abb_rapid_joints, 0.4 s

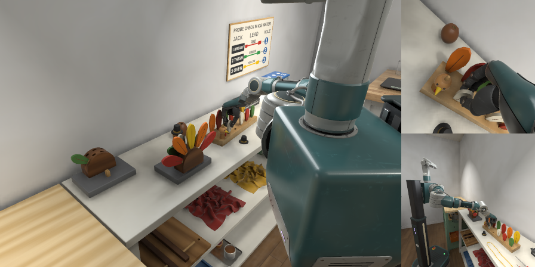R joints 96 139 -105 87 100 -40 -23, 95 -722 73, 4 -4 -100, 80 -60 5, 4, tips 15 36 124, 24 55 125, 6 55 125, -9 40 65, -21 40 58. Torso joints 710. Base. Camera 244 363 619, -2 -88 -48, -100 2 0
MoveAbsJ [96.2,139.4,-105.0,86.7,99.9,-40.3,-22.5], vmax, fine, tool0;
g_MoveTo 4.0;
Set_thumb [15.0,36.0,124.0];
Set_index [24.1,55.1,125.4];
Set_middle [6.3,55.0,125.3];
Set_ring [-9.5,40.3,64.8];
Set_little [-21.1,39.5,57.9];
Set_torso [709.7];
Set_base [0.0,0.0,0.0];

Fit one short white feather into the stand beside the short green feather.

MoveAbsJ [95.0,139.5,-103.3,87.3,100.2,-41.4,-21.6], vmax, fine, tool0;
g_MoveTo 0.0;
Set_thumb [16.8,47.8,120.2];
Set_index [22.5,49.1,123.5];
Set_middle [5.9,50.9,123.5];
Set_ring [-9.5,40.3,60.7];
Set_little [-20.2,40.5,54.4];
Set_base [-0.1,-0.1,0.0];
